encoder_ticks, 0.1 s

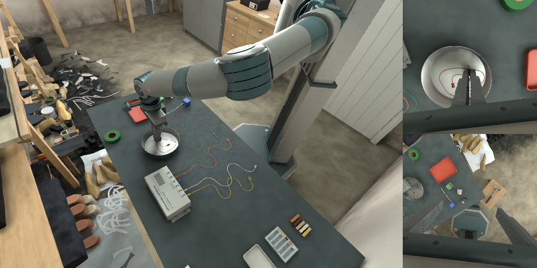R joints 115 -4 -97 56 -65 97 -120, 655 95 1202, 0 0 -100, 0 -100 0, 128. L joints 96 55 -123 91 94 -62 73, 610 438 822, 0 0 -100, 64 -77 0, 5. Torso joints 711. Camera 419 971 1476, 1 -66 -75, -100 -8 5
3361,2006,949,2683,1313,3157,680,128,3146,2673,647,3079,3114,1341,2881,5,711

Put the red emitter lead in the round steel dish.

3361,2006,949,2683,1313,3157,680,128,3148,2673,645,3083,3108,1340,2888,20,711
